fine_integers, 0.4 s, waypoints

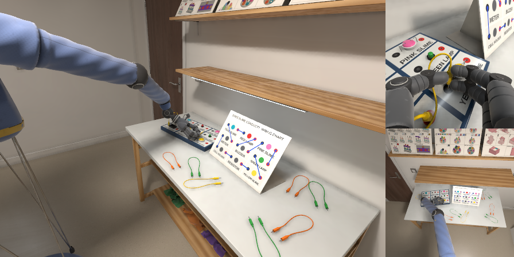R 1011 -342 55, 30 -78 -54, -94 -35 -1, 2, tips 0 -14 158, 15 11 160, -15 11 160. Base. Camera -33 -1015 691, 74 52 -42, 58 -82 1
101135,-34195,5458,19411,-13593,10639,213,0,-1356,15839,1517,1070,16028,-1517,1143,16002,0,0,0

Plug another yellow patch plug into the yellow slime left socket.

100843,-33256,5593,19460,-13525,10436,0,0,-1012,15655,1517,719,15793,-1517,856,15860,0,-2,-1
